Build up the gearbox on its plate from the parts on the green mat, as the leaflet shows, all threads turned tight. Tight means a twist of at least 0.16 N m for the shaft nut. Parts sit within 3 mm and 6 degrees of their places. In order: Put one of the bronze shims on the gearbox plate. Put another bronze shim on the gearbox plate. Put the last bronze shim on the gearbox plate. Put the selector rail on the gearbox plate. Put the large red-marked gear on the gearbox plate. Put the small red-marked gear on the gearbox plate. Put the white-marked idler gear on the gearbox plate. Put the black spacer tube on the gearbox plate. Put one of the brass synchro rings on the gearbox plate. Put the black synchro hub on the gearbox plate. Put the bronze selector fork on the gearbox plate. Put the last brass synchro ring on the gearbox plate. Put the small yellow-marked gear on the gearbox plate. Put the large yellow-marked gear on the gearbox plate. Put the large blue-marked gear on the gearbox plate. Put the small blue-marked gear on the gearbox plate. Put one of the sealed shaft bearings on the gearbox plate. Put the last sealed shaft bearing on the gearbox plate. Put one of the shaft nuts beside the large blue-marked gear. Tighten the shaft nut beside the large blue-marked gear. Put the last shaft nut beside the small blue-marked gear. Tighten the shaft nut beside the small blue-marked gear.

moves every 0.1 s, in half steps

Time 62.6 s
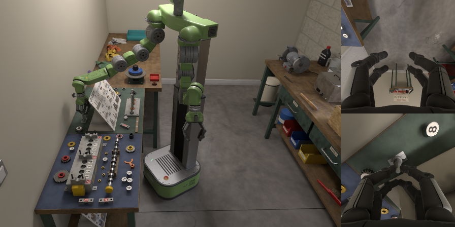C535 R348783637500600500545500589006t518489646i518511646m482505645r482495645e414696669 L537726510504593463600500508046t519531646i518469646m482469646r482531646e531713595

R503470503
R504454502
R503434503
R503416500
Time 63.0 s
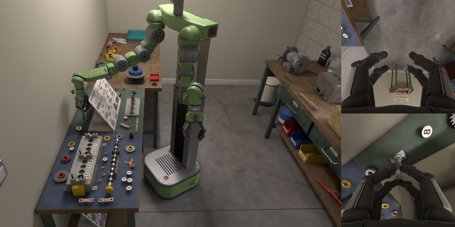C535 R348774637500600500545500589005t518490646i518510646m482505645r482495645e417696670 L538726510504593463600500508046t519531646i518469646m482469646r482531646e531713595

R504404502
R504394499
R506392497
R509390498
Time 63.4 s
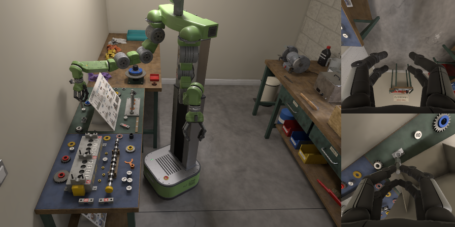C535 R349753636499600500545500589005t518490646i518510646m482505645r482495645e419690671 L538726510504593463600500508046t519531646i518469646m482469646r482531646e531713595

R511390498
R514392495
R517392492500498497500
R520392490
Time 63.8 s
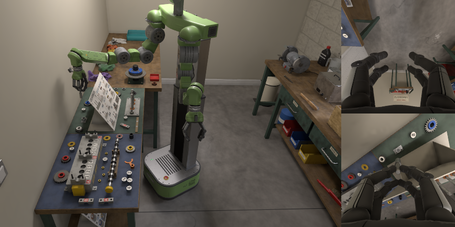C535 R351730635500600500545500589005t518490646i518510646m482505645r482495645e420680670 L538726510504593463600500508046t519531646i518469646m482469646r482531646e531713595

R529396484
R539400481e511448488 Le499502499
R554414473500498497500
R571434465
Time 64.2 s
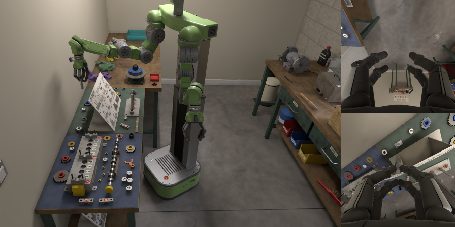C535 R359709630500600499544501590005t518490646i518510646m482505645r482495645e423669668 L537726510504593462600500508046t519531646i518469646m482469646r482531646e531713595

R584470462500498497500e544494489
R591506461499498496500
R591538466499498496500
R586554473500498497500
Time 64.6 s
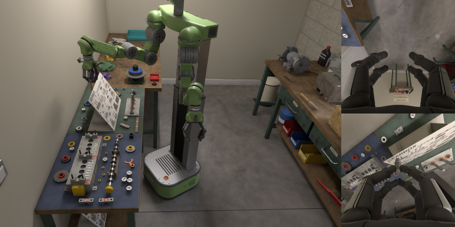C535 R378709621502600498543501590005t518490646i518510646m482505645r482495645e435672667 L538726510504593463600500508046t519531646i518469646m482469646r482531646e531713595

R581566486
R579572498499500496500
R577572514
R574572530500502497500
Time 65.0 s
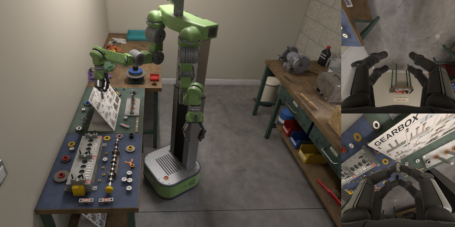C535 R395724620503600498543501590005t518490646i518510646m482505645r482495645e447686671 L538726510504593463600500508046t519531646i518469646m482469646r482531646e531713595

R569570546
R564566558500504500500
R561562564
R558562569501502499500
